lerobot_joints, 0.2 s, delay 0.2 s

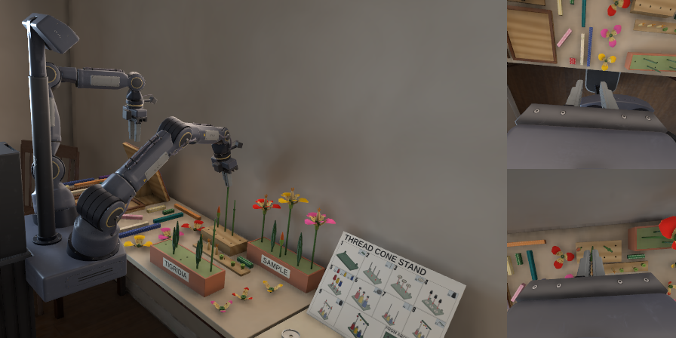R joints -18 59 -2 49 -25 62 23, 693 -69 266, 31 0 -95, 0 -100 0, 4. L joints -18 9 1 89 -19 89 21, 403 188 435, -1 0 -100, 0 -100 0, 32. Torso joints 577. Base. Camera -552 -1445 925, 68 67 -30, 72 -69 8
{"right_j1.pos": -17.6, "right_j2.pos": 58.8, "right_j3.pos": -1.9, "right_j4.pos": 49.2, "right_j5.pos": -25.3, "right_j6.pos": 61.6, "right_j7.pos": 23.5, "right_grip.pos": 3, "left_j1.pos": -18.2, "left_j2.pos": 9.0, "left_j3.pos": 1.5, "left_j4.pos": 89.4, "left_j5.pos": -19.1, "left_j6.pos": 88.9, "left_j7.pos": 21.3, "left_grip.pos": 29, "t1.pos": 576.5, "forward.pos": 0.0, "left.pos": 0.0, "turn_left.pos": 0.0}

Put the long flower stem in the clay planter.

{"right_j1.pos": -18.5, "right_j2.pos": 54.1, "right_j3.pos": -1.3, "right_j4.pos": 49.6, "right_j5.pos": -24.8, "right_j6.pos": 65.9, "right_j7.pos": 21.0, "right_grip.pos": 0, "left_j1.pos": -18.2, "left_j2.pos": 9.0, "left_j3.pos": 1.5, "left_j4.pos": 89.4, "left_j5.pos": -19.1, "left_j6.pos": 88.9, "left_j7.pos": 21.3, "left_grip.pos": 29, "t1.pos": 576.6, "forward.pos": 0.1, "left.pos": -0.1, "turn_left.pos": 0.0}
